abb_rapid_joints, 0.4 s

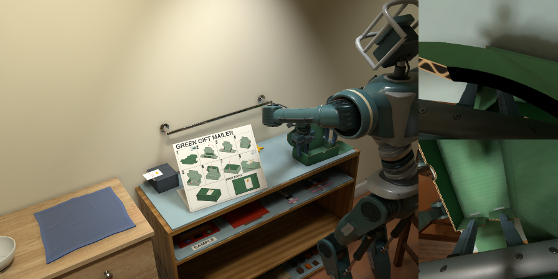R joints 68 34 -91 101 69 -79 -18, 423 -115 833, 1 1 -100, 100 -5 1, 42. L joints 77 25 -106 95 75 -68 72, 427 71 817, 2 -3 -100, -5 -100 3, 33. Torso joints 424. Base. Camera -778 1233 1765, 79 -42 -46, -50 -86 -7
T_ROB_R: MoveAbsJ [67.8,34.1,-91.1,101.0,68.9,-79.5,-18.1], vmax, fine, tool0;
T_ROB_R: g_MoveTo 42.1;
T_ROB_L: MoveAbsJ [77.4,24.8,-106.2,95.1,75.4,-68.2,71.9], vmax, fine, tool0;
T_ROB_L: g_MoveTo 32.8;
Set_torso [423.6];
Set_base [0.0,0.0,0.0];

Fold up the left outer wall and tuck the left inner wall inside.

T_ROB_R: MoveAbsJ [66.7,33.6,-91.6,99.1,69.3,-78.4,-19.4], vmax, fine, tool0;
T_ROB_R: g_MoveTo 43.9;
T_ROB_L: MoveAbsJ [76.2,25.6,-112.4,105.2,45.9,-65.4,92.9], vmax, fine, tool0;
T_ROB_L: g_MoveTo 32.0;
Set_base [0.0,-0.1,0.0];
